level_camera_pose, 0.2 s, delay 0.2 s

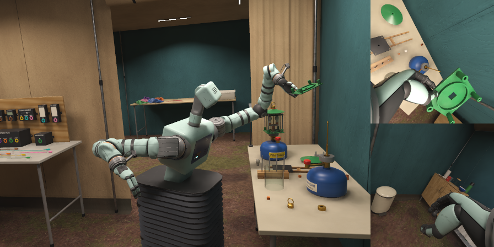R -200 415 944, 34 93 -13, 34 -25 -91, 29, tips 12 18 104, 17 60 105, 4 60 105. L 551 132 1436, 22 4 -98, -36 -93 -11, 0, tips 14 -42 101, 18 -51 104, 4 -52 103. Base. Camera 638, -1 18 98, 100 7 0
R450604486534593487534475409029t500500500i500500500m500500500 L638533609522504402464407489000t500500500i500500500m500500500 B500500500

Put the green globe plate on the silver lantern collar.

R453604486533594487534475409030 L641535608522504402465407489000t506469476i498527485m500510496 B502501500
